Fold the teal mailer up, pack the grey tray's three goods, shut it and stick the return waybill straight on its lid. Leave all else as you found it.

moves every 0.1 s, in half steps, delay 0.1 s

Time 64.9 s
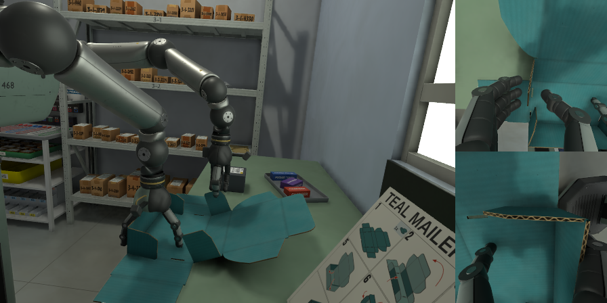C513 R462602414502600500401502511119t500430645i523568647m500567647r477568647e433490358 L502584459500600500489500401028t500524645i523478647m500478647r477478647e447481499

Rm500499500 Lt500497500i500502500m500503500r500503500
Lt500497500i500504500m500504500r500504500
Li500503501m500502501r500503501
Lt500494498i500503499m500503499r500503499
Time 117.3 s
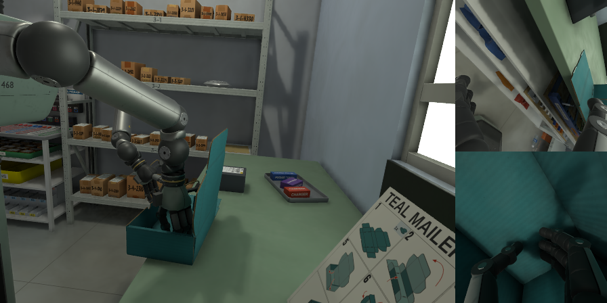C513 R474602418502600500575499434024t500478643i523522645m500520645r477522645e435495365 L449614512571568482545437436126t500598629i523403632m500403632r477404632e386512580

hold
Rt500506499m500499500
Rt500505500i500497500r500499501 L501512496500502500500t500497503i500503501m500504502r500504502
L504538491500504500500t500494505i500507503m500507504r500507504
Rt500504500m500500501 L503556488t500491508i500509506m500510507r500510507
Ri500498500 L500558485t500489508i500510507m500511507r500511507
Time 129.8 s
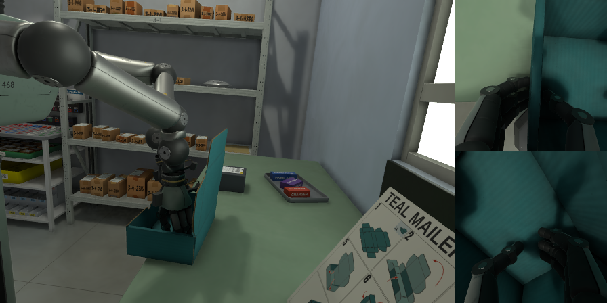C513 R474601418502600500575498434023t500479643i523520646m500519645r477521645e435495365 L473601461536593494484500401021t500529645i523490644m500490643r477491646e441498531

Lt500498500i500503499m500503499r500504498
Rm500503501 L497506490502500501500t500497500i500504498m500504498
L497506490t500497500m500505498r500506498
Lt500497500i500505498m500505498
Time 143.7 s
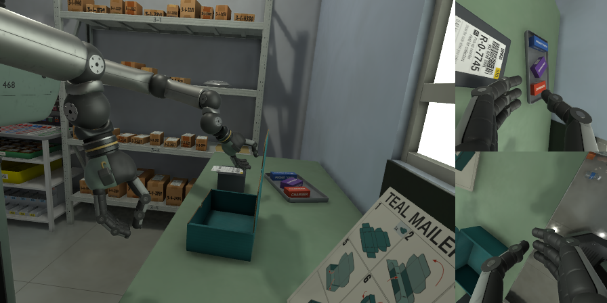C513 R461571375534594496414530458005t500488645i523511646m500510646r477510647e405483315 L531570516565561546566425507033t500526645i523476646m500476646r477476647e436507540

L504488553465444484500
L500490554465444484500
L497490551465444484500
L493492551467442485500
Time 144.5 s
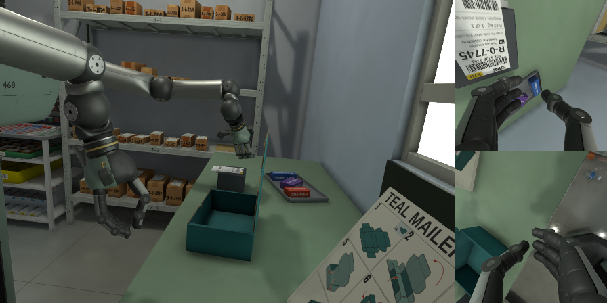C513 R461571375534594496414530458005t500488645i523511646m500510646r477510647e405483315 L529568539535577554506441580033t500526645i523476646m500476646r477476647e438510533

L482502534476458490500e510456497
L480502535478458491500e508452501
L473504541474454490500e503460503
L467510549470446488500e498470510
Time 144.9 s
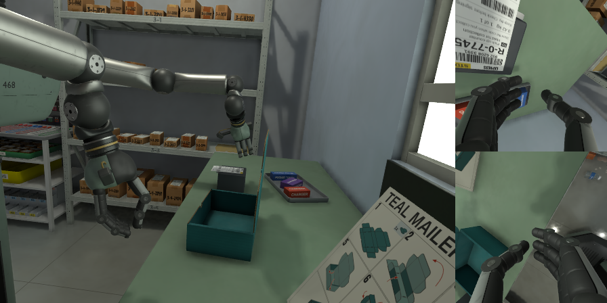C513 R461571375534594496414530458005t500488645i523511646m500510646r477510647e405483315 L525569547523584549473457586033t500526645i523476646m500476646r477476647e439502534

L461514554468442487500e493480519
R497498501 L457516554470442488500e490486524
L452522554470440488500e481494536
L448524555470440488500
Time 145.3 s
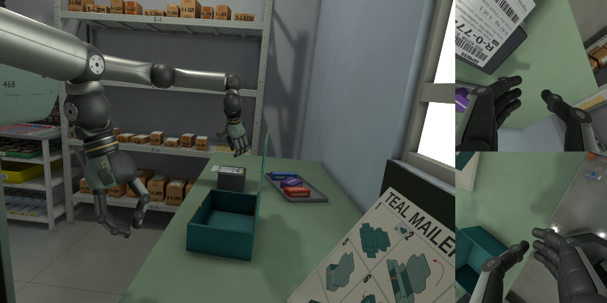C513 R461572376534594496414530458005t500488645i523511646m500510646r477510647e405483315 L517573559513592536434481573033t500526645i523476646m500476646r477476647e437497540

L444526553470440488500
L445528551472444489500e465512551
L467516530483466493500e481500527
L488504508
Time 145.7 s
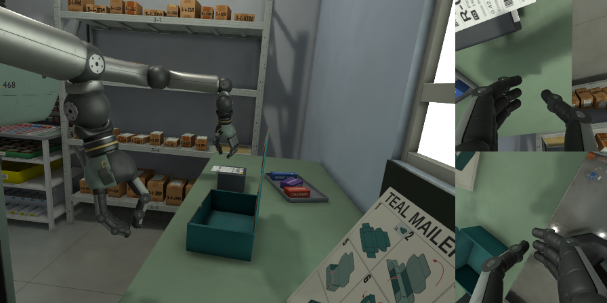C513 R461571376534594496414530458005t500488645i523511646m500510646r477510647e405483315 L506579570509597521408499540033t500526645i523476646m500476646r477476647e429499552

hold
hold
L496496499
hold
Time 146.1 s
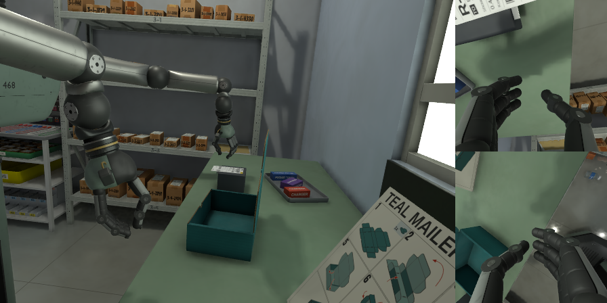C513 R461571375534594496414530458005t500488645i523511646m500510646r477510647e405483315 L506580570508598520408500539033t500526645i523476646m500476646r477476647e428499553

hold
R496498499
hold
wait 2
B501501500
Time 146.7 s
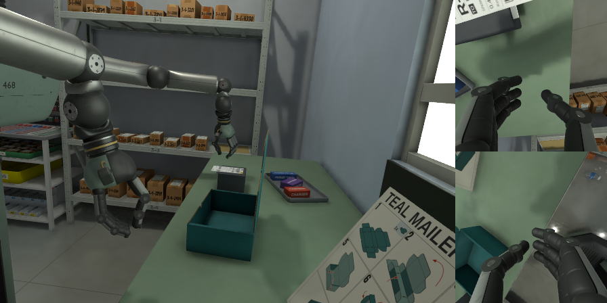C513 R461571375534594496414530458005t500488645i523511646m500510646r477510647e405483315 L506579570508598520408500539033t500526645i523476646m500476646r477476647e428499554

B505506494
B513515482
B522525470
B531534459
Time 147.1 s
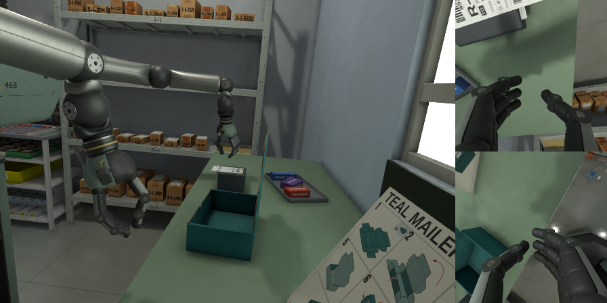C513 R461571375534594496414530460005t500488645i523511646m500510646r477510647e405483316 L510578569509597520409500541033t500526645i523476646m500476646r477476647e433499554

B537540452
B540542449
B541543447
B539542448
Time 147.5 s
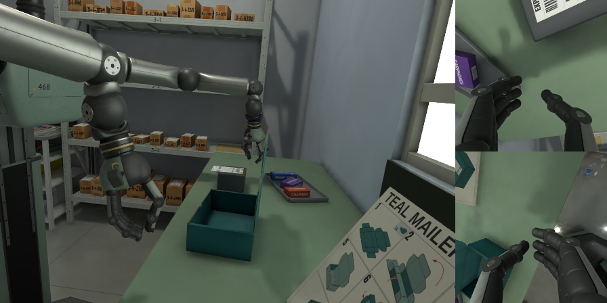C513 R469571373533594491409529472005t500488645i523511646m500510646r477510647e404483323 L545580558511598519415500553033t500526645i523476646m500476646r477476647e465499554

B534537454
B528530463
B520521474
B510511486
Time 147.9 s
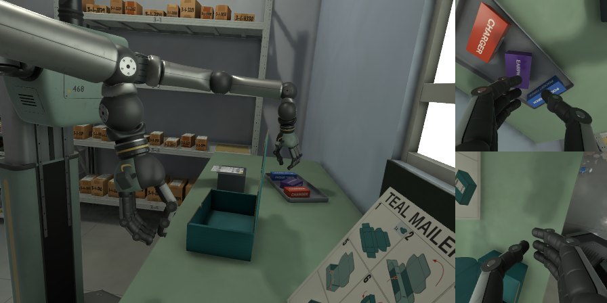C513 R475571370531594486406529485005t500488645i523511646m500510646r477510647e403483329 L577580543514598517424500565033t500526645i523476646m500476646r477476647e497499550

hold
hold
hold
hold
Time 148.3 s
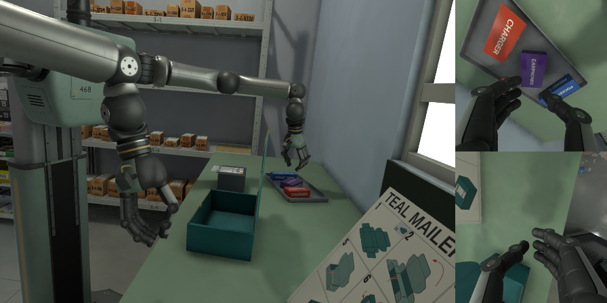C513 R475571369531594486405530488005t500488645i523511646m500510646r477510647e403483330 L581579539515597517425500567033t500526645i523476646m500476646r477476647e502499549

hold
hold
hold
hold
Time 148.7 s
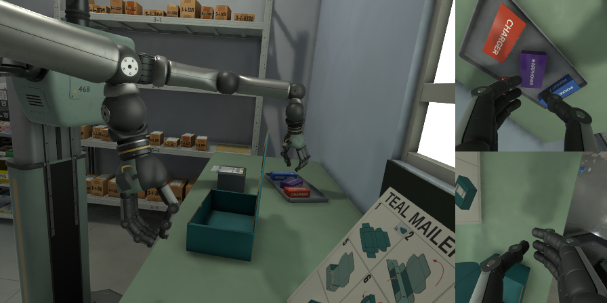C513 R476571369531594486405529488005t500488645i523511646m500510646r477510647e403483330 L581580539514598517425500566033t500526645i523476646m500476646r477476647e502499548

hold
hold
L498496499t500503500i500496500m500496500r500496500
L500496500t500507500i500492500m500492500r500492500
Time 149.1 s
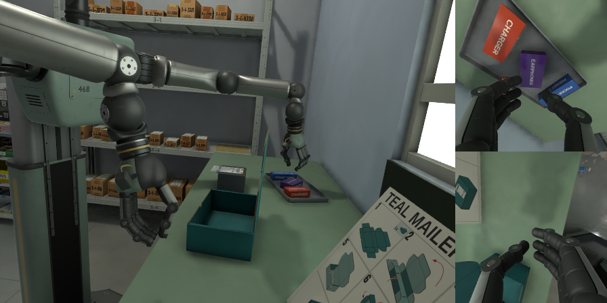C513 R475571369531594485405530488005t500488645i523511646m500510646r477510647e403483330 L581579539515598517425500566033t500526645i523476646m500476646r477476647e502499548

L500496500501500498500t500510500i500490500m500490500r500490500
Lt500512500i500489500m500489500r500489500
Lt500512500i500489500m500489500r500488500
Lt500513500i500488500m500488500r500488500
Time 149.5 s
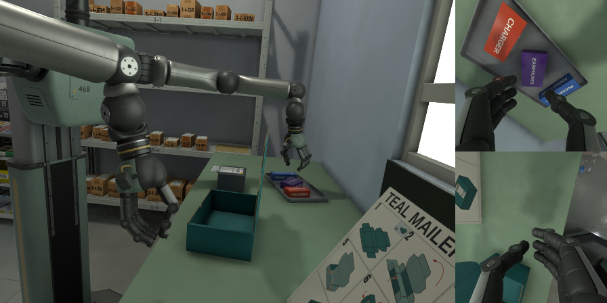C513 R476571369531594486405530488005t500488645i523511646m500510646r477510647e403483330 L582579539515597517425500566051t500535645i523466646m500466646r477466647e502499548

hold
hold
L494496498
hold
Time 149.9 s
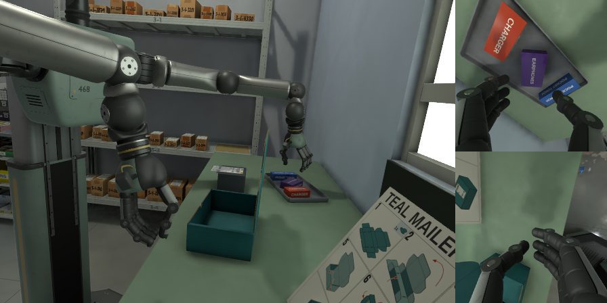C513 R476571369531594486405530488005t500488645i523511646m500510646r477510647e403483330 L582579539515597517425500566073t500546645i523455647m500455646r477455647e502499548

hold
hold
L495534502500498500500
L495568502
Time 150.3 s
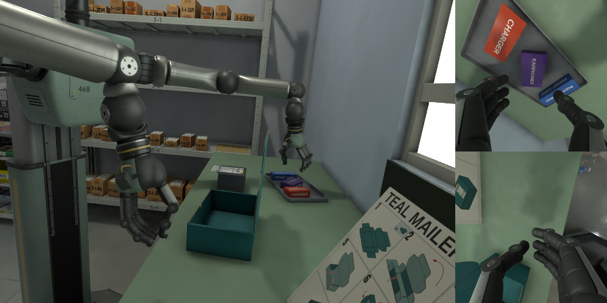C513 R475571369531594486405530488005t500488645i523511646m500510646r477510647e403483330 L581580539515597517425500566075t500547645i523455646m500455646r477455647e502499549

L495574502
L497562501500500500500
L497554501
L497542501
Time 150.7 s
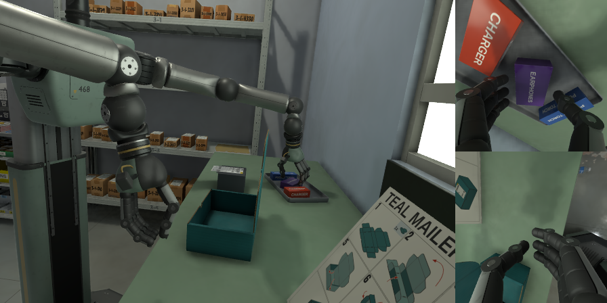C513 R476571369531594485405530488005t500488645i523511646m500510646r477510647e403483330 L581596540514597517425500566075t500547645i523455646m500455646r477455647e502506546

L497524501
hold
hold
Lt500498500i500502500m500502500r500502500
Lt500495500i500505500m500505500r500505500
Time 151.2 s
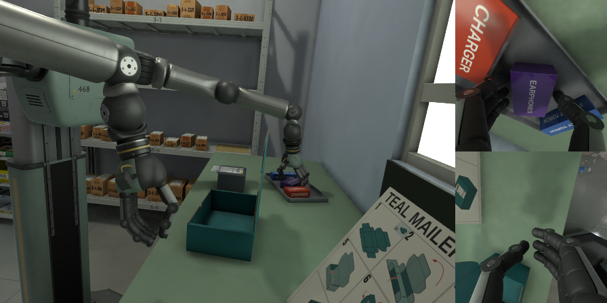C513 R475571369531594485405530488005t500488645i523511646m500510646r477510647e403483330 L581600540515597517425500566075t500547645i523455646m500455646r477455647e502509544

Lm500505500
Lt500495500i500505500m500505500r500505500
Lt500495500i500505500m500505500r500505500
Lt500495500i500505500m500505500r500505500
Lt500495500i500505500m500505500r500505500
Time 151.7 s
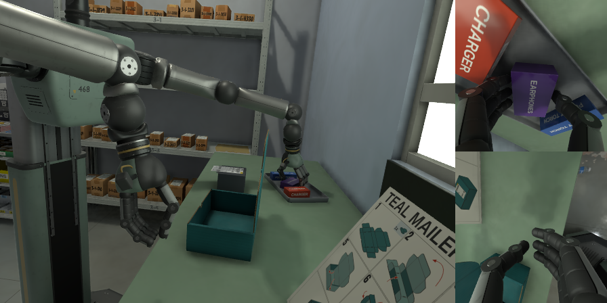C513 R475571369531594486405530488005t500488645i523511646m500510646r477510647e403483330 L581600540515597517425500566063t500542645i523460646m500461646r477461647e502509544

Lt500495500i500505500m500505500r500505500
Lt500495500i500505500m500505500r500505500
Lt500501500i500505500m500499500r500500499
Lt500501500i500505500m500499500
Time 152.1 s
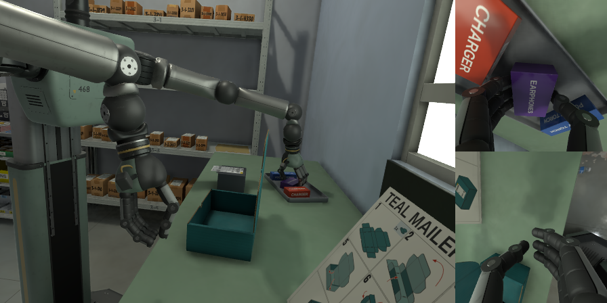C513 R475571369531594486405530488005t500488645i523511646m500510646r477510647e403483330 L581600540515597517425500566055t500538645i523465646m500465646r477465647e502509544

Lt500496499i500501500m500502500r500502499
Lt500490499i500502500m500505500r500505500
Lt500486498i500504500m500507500r500507500
L496492500i500505499m500506499
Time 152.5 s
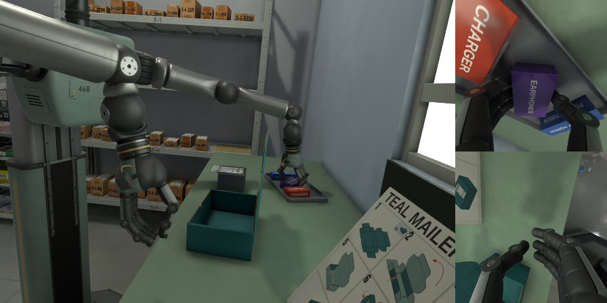C513 R475571369531594486405530488005t500488645i523511646m500510646r477510647e403483330 L581600540515597517425500566054t500538645i523466646m500466647r477466646e502509544

L496468500t500487498i500506499m500507499r500507499
L496438499i500507499r500508499
L492420493498502499500e498458521
L482420480495508496500i500506499
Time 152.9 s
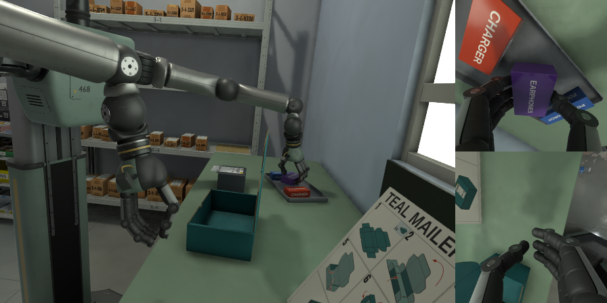C513 R476571369531594485405529488005t500488645i523511646m500510646r477510647e403483330 L581592540515597517425500566053t500537645i523466646m500466647r477466647e502506546

L467450463490516494500
L453482445484524491500
L440496440483528489500
L431490440482528486500
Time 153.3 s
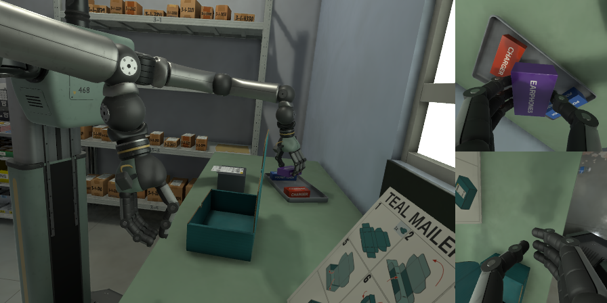C513 R475571369531594486405530488005t500488645i523511646m500510646r477510647e403483330 L574583530522597506435510575053t500537645i523466646m500466647r477466647e497501560

L422482441484530487500
L419474444486530488500
L415470444488532487500
L413468448492530488500
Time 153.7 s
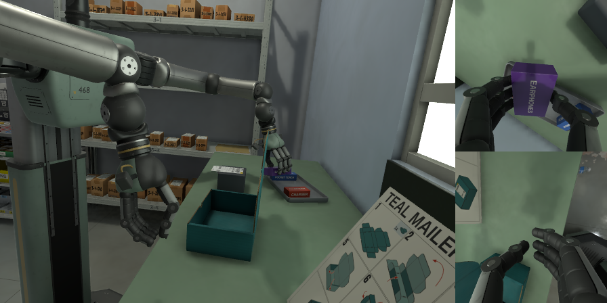C513 R475571369531594486405530488005t500488645i523511646m500510646r477510647e403483330 L558579517532594489455525586053t500537645i523466646m500466647r477466647e486501576

L410468449497528490500
L412466450501528492500
L415468449504528495500e497490503
L416470445508528497500e514492486
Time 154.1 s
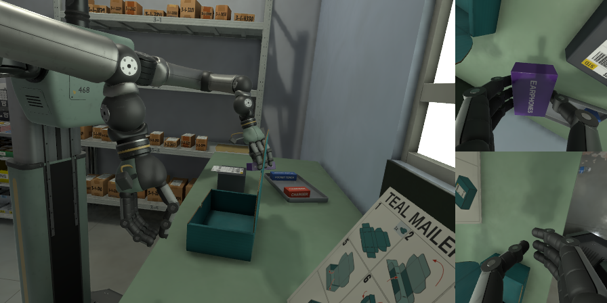C513 R475571369531594486405530488005t500488645i523511646m500510646r477510647e403483330 L539572506535592481477528593053t500537645i523466646m500466647r477466647e478499583

L419476438512528498500e535494467
L423482433517528500500e556492445
L432492423520528504500e575480416
L440502414523526507500e586470386
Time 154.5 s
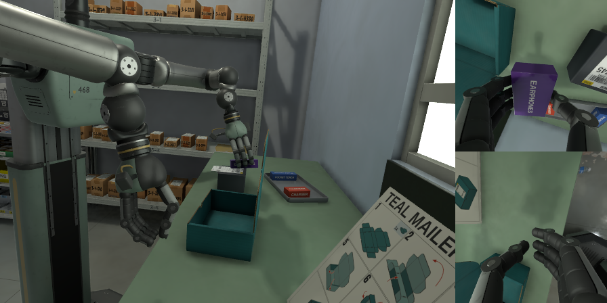C513 R475571369531594485405530488005t500488645i523511646m500510646r477510647e403483330 L521568492532593483498519598053t500537645i523466646m500466647r477466647e485497577

Re504500501 L453516408524524510500e582460365
L464526406522522511500e567452359
L472524403516518509500e549448360
L477520402509510504500e533450364
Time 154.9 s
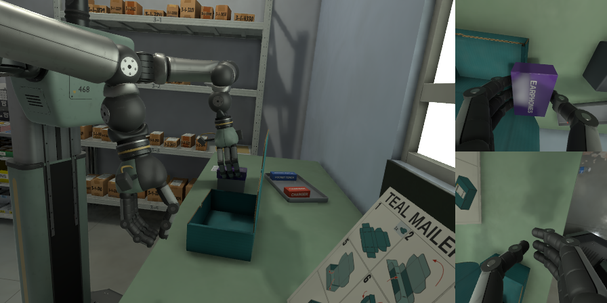C513 R476571369531594485405529488005t500488645i523511646m500510646r477510647e403483330 L512572471523597494515503599053t500537645i523466646m500466647r477466647e502488550

L479516401504504501500e517448371
L480512404e504450377
L488506439e498468424
L496500479
